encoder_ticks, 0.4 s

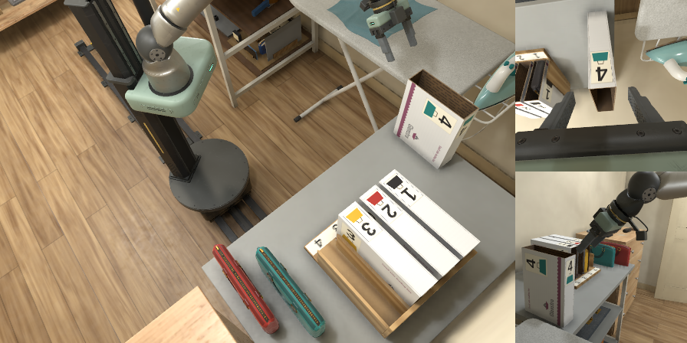R joints -34 51 -41 59 2 49 49, 786 83 308, 51 -38 -77, 60 80 0, 75. Torso joints 546. Base. Camera 757 -805 1142, -26 44 -86, 95 29 -13
1663,2628,1582,2722,2071,2611,2607,75,546,0,0,2048

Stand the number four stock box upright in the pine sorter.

1659,2625,1580,2728,2069,2608,2609,75,546,44,-31,2048
